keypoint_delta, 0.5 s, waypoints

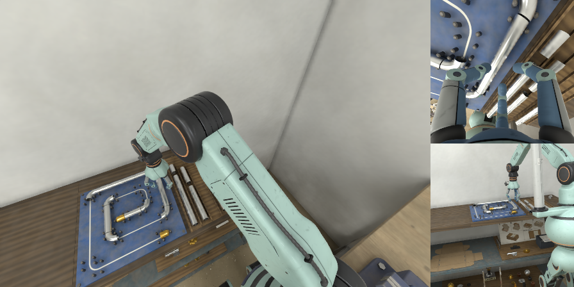R -238 666 409, 0 100 1, 89 0 45, 45, tips 0 -31 147, 26 15 147, -26 15 147. Base. Camera 1528, 0 71 70, 100 0 0

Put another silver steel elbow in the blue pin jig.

R625490632488500518513500481t500497500i503502500m497502500
